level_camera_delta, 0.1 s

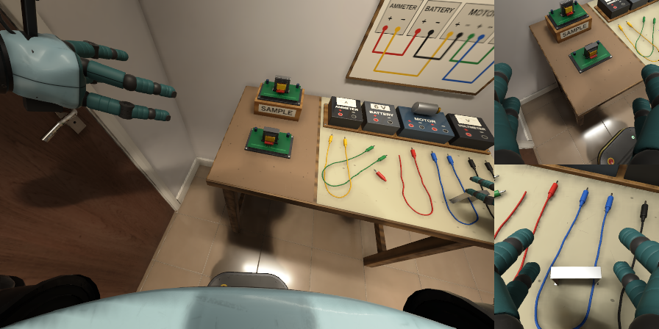R 666 462 246, -6 59 80, 100 0 7, 76, tips 19 -46 131, 19 46 131, -19 46 131, -19 -46 131. L -169 175 272, 54 57 62, 73 4 -68, 112, tips 19 66 131, 19 -66 131, -19 -66 131, -19 66 131. Base. Camera 556, 0 83 56, 100 0 0

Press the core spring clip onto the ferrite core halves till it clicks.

R499501500500500500501t500500500i500500500m500500500r500500500 L500500500500500500500 B500500500
